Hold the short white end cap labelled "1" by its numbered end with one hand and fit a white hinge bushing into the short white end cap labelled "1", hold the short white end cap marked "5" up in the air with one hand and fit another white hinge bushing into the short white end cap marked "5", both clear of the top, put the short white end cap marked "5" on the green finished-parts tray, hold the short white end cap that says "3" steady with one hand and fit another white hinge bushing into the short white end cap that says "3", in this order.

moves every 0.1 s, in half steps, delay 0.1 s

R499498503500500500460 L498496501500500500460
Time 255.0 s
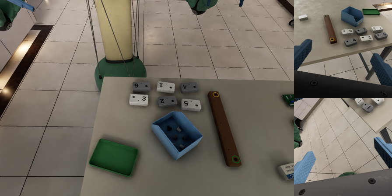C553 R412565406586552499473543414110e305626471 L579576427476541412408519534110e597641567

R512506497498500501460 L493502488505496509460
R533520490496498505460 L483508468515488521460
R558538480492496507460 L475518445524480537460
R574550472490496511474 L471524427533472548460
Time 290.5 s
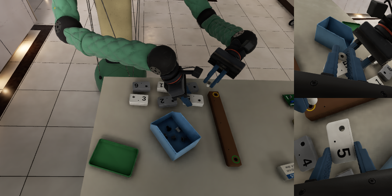C553 R546628347557582494490500400041e416608427 L555607347434528430426485565016e593631505

R499464505 L490516494
hold
L498496501
hold
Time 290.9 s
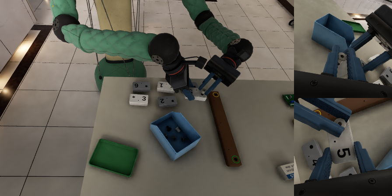C553 R546621348556582493488500401041e415605425 L553611344433527431426482565016e590632503

hold
R498496501
hold
hold
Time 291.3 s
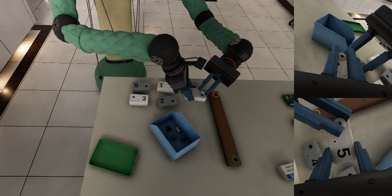C553 R546621348556582493488500401041e415605425 L553611343433527431426482565016e590632503

hold
R497496502 L498500501499500503500
L498504501498500504500
L498504501
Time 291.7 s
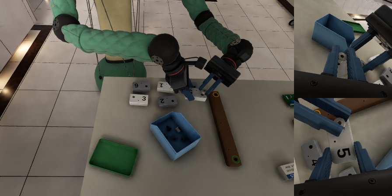C553 R546621348556582493488500401041e415605425 L553612343433526431426482565016e590632503

L498502501
L498502501
L498502504
L498500504
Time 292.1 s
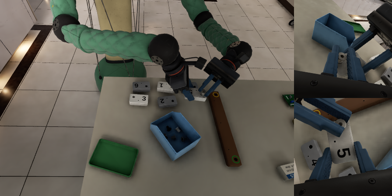C553 R546621348556582493488500401041e415605425 L553613343433525431426482565016e589633503

hold
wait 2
L498500501
L498504501
L498508501
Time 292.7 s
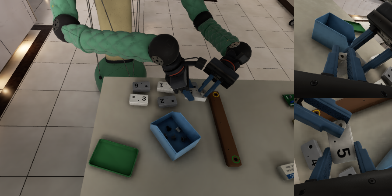C553 R546621348556582493488500401041e415605425 L553614343432525431426482565016e589634504

L499506503
L499506503501500497500
L498504501
L498502501
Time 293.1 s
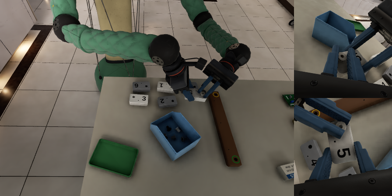C553 R546622348556583493488500401041e416605425 L553615343432526431426482565016e589634504

hold
hold
L499502503498500497500
L499504503497500495500
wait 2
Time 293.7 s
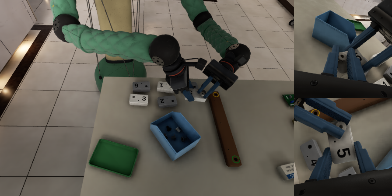C553 R546622348556583493488500401041e416605425 L553616343432526431426483566016e588634504

hold
L498502501495498491500
L498502501490498487500
L499502503487500487500
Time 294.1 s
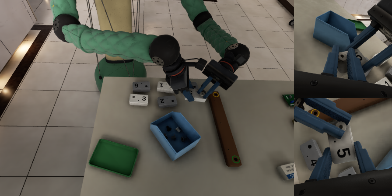C553 R546622347556583493488500401041e416605425 L553616343434526430426487566016e589634504

L499500503488500488500
hold
R497490502 L498500501
L498500501501500497500
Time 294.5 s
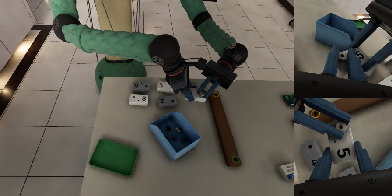C553 R546622348556583493488500401041e416605425 L553616343435525428425496566017e588635505

hold
L499500503501500497510
L499500503499500498507
hold
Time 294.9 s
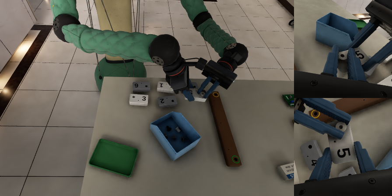C553 R546622348556583493488500401041e416605425 L553616343435525428425496566017e589635505

hold
hold
L497492502
L497486502504500495500
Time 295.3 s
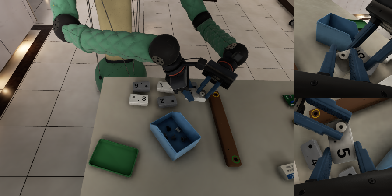C553 R546621348555583493488500401041e416605425 L553616343435525428425497566024e588635506

L498482504517506478500e526454466
L502480508529510462500e544424453
L504482507522506471500
L501492506509502488500
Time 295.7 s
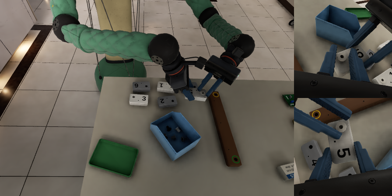C553 R546621348556582493488500401041e415605425 L553613344438545435428501569024e595626502

L498498504
hold
hold
hold
L496496500
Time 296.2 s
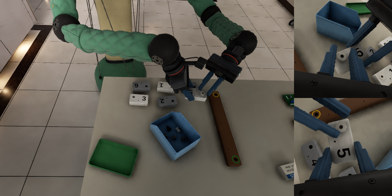C553 R546621348556582493488500401041e415605425 L554613344439547436428501570024e597623500

hold
L496496500
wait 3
L498496504502500499483
hold
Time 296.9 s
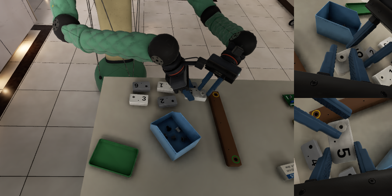C553 R546621348556582493488500401041e415605425 L553613344439547436428501570024e596623500

hold
L498496501
hold
hold
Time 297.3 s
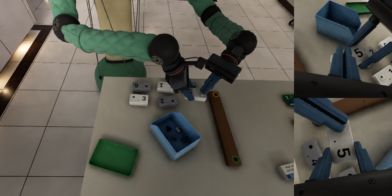C553 R546621348556582493488500401041e415605425 L553613344439548437428501570003e597623500

L498498504498500501500
L498500504
L498504504501500502500
L498508501501500502500
L498512501
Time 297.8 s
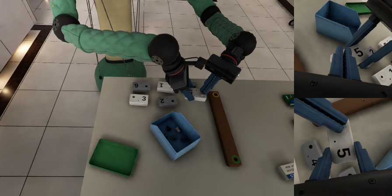C553 R546621348556582493488500401041e415605425 L553614344439547437428500570003e596624500

L497514502
L497512502
hold
L498496504
